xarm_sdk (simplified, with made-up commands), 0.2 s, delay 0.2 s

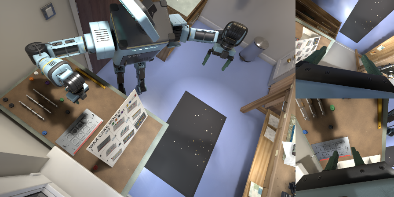R 326 -444 1073, -2 -6 -100, -60 80 -4, 42. L 402 325 1279, 29 -17 -94, 51 86 0, 110. Base. Camera 746 -341 1974, -32 28 -90, 32 93 18
right.set_servo_cartesian([325.7, -444.4, 1072.9, -177.9, -3.1, -142.9])
right.set_gripper_position(321)
left.set_servo_cartesian([402.4, 324.7, 1279.1, 179.8, 19.6, 149.4])
left.set_gripper_position(850)
base.move(0.0, 0.0, 0.0)

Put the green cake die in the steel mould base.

right.set_servo_cartesian([277.6, -501.1, 1025.4, -178.1, -5.0, -131.0])
left.set_servo_cartesian([402.4, 324.8, 1279.1, 179.8, 19.6, 149.4])
